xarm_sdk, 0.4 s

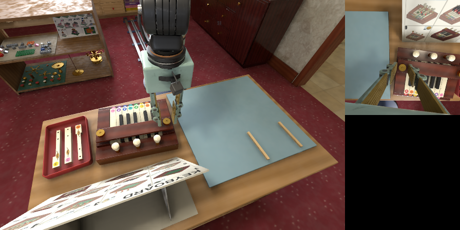R 913 -306 876, 0 0 -100, -13 -99 0, 42. Camera 1247 -414 1332, -58 23 -78, 33 94 2
arm.set_servo_cartesian([912.8, -306.0, 875.7, 179.9, -0.1, -7.4])
arm.set_gripper_position(204)

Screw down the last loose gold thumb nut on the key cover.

arm.set_servo_cartesian([905.0, -303.1, 932.2, 179.8, 0.3, -4.7])
